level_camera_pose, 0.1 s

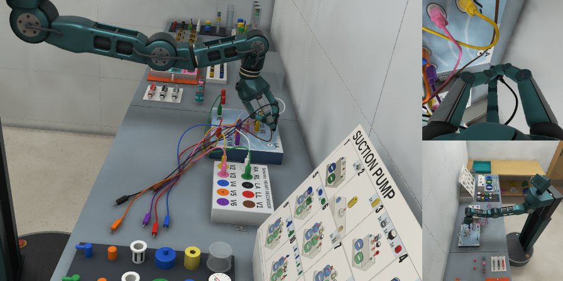R 229 588 1216, 54 81 -21, 75 -58 -30, 1, tips 0 1 149, 10 6 153, -12 7 152. Base. Camera 705, 4 48 88, 100 -9 0
R557647554554581479575442470001t500500500i500500500m500500500 B500500500

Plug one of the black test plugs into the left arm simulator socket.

R558648553557580480574440471027t500518487i469482475m530483477
